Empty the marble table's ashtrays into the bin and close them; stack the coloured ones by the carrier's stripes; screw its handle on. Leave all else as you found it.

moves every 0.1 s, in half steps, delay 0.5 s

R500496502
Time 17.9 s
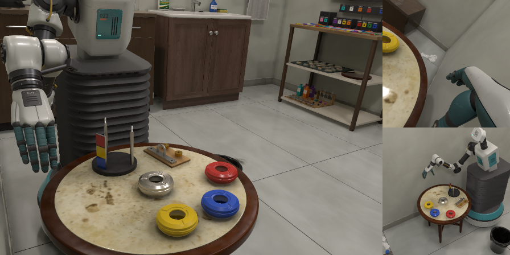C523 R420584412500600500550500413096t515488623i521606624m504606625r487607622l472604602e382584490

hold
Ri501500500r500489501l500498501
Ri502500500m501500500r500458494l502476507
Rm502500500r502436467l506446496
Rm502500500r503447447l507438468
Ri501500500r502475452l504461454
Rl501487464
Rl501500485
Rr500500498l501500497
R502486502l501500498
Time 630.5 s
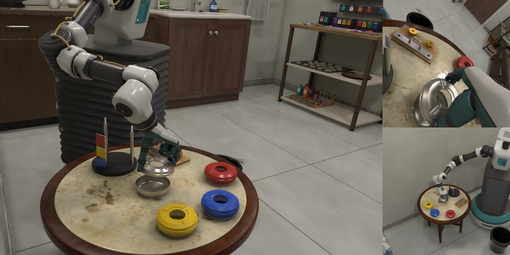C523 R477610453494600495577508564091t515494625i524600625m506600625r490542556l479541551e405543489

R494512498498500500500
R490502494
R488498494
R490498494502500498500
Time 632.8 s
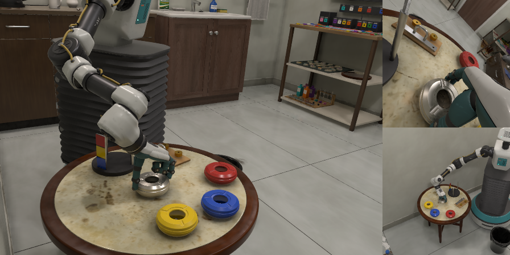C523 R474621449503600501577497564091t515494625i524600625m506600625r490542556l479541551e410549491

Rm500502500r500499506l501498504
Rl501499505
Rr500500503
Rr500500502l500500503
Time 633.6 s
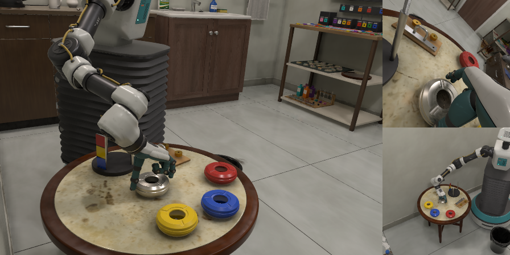C523 R474621449503600501577497564096t515488623i524606624m506606625r490540562l479539556e410549491

Rr500500501
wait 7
R498494502
hold
R498484500500502500500
R502468498500508500500
R506462486500520500500
R514474468500538500500
R520486454500552500500
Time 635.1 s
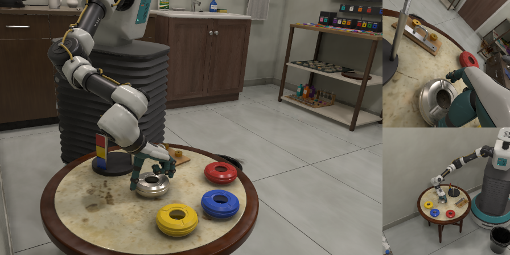C523 R474621449503600501577497564096t515488623i524606624m506606625r490540566l478539559e410549491

R524490450500558500500
R524490450500558498500
R524490452500558498500
R522490452500558500500
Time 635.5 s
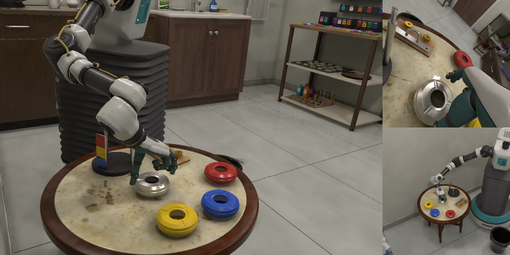C523 R475616447503600501583497556096t515488623i524606624m506606625r490540566l478539559e407545490

R524490452498558500500
R524492452498556500500
R524492452498558500500
R522492450500558500500
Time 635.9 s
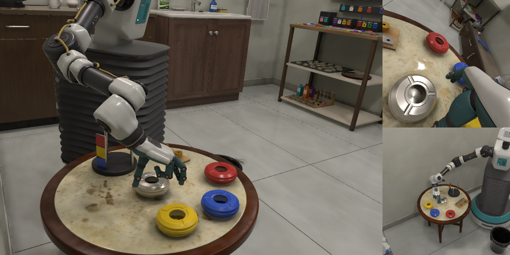C523 R479615437503600500597497524096t515488623i524606624m506606625r490540566l478539559e407545489

R524490452498558500500
R522490454498554500500
R520492460498548500500
R514494472500536502500
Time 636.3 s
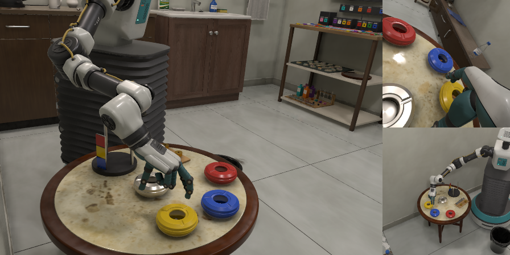C523 R485614425503600500597497477096t515488623i524606624m506606625r490540566l478539559e410548491

R506496488
hold
R498496504498500500500
hold
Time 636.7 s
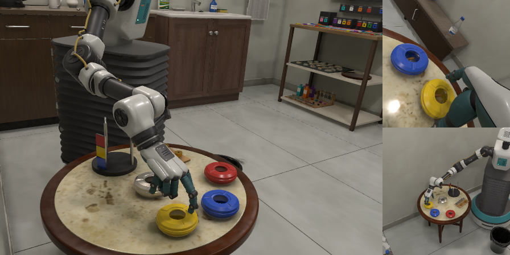C523 R490612415503600499581497441096t515488623i524606624m506606625r490540566l478539559e420553493

hold
R504508502
R510522502
R508530504
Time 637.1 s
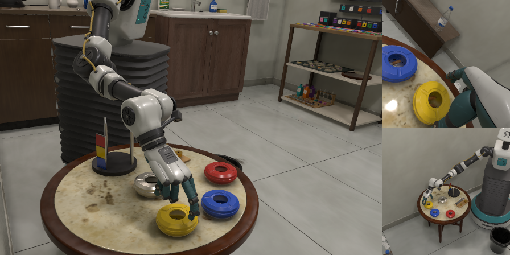C523 R491612412502600499574498432096t515488623i524606624m506606625r490540566l478539559e426554494

R502528504
R498522502
R498518504
R500510504
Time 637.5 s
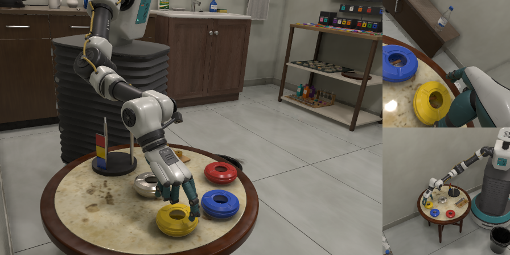C523 R492614412502600498573498432096t515488623i524606624m506606625r490540566l478539559e427555495

hold
R498494502
hold
hold
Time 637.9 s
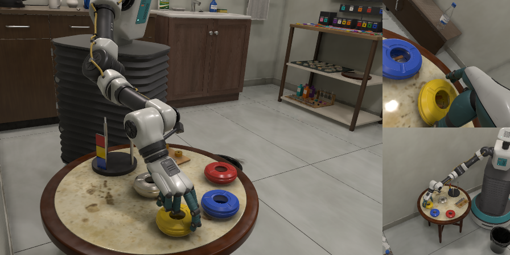C523 R493620412502600498574498432096t515488623i524606624m506606625r490540566l478539559e432556496

hold
hold
hold
R498492502
hold
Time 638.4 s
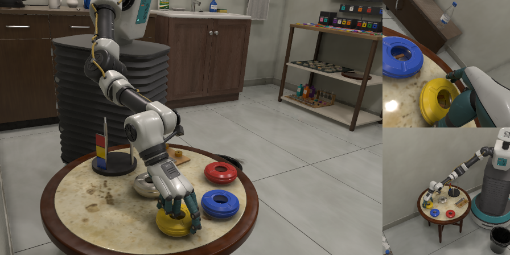C523 R493622412502600498574498432096t515488623i524606624m506606625r490540566l478539559e434556497

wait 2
Rt500510501i500495501m500494500
Ri500488501m500488500
Ri500487501m500488500
Rt500506502i500498501m501500500
Rt500516503i499496502m500498501r500500498l501500498
Rt500526503i499492503m500494501r500500497
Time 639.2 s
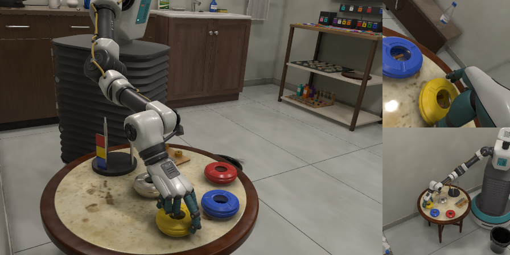C523 R493622412502600498574498432096t515488623i524606624m506606625r490540566l478539559e434556496

Rt500526502i499488503m500490501l501500497
Ri499486503m500488501r500500497
R498494504r500500497l501501497
R492478504t501523501
